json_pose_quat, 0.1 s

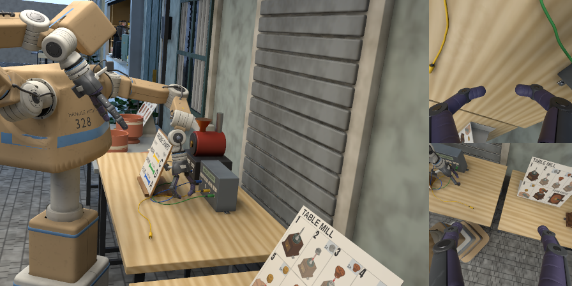R 289 -260 468, 48 35 -81, 67 -74 7, 126, tips 0 -74 146, 0 74 147. L 384 219 92, 25 -15 -96, 42 91 -4, 45, tips 0 31 130, 0 -31 130. Base. Camera 760 -1346 710, -17 96 -23, 98 20 9
{"right": {"position": [0.289, -0.260, 0.468], "rotation": [0.080, -0.883, -0.350, -0.301], "gripper": 0.126, "thumb": [0.000, -0.074, 0.146], "index": [0.000, 0.074, 0.147]}, "left": {"position": [0.384, 0.219, 0.092], "rotation": [0.141, 0.209, 0.967, -0.049], "gripper": 0.045, "thumb": [0.000, 0.031, 0.130], "index": [0.000, -0.031, 0.130]}, "base": [0.000, 0.000, 0.000]}

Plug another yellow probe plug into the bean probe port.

{"right": {"position": [0.289, -0.261, 0.468]}, "left": {"position": [0.363, 0.159, 0.089], "rotation": [0.128, 0.345, 0.927, -0.067], "index": [0.000, -0.030, 0.130]}}
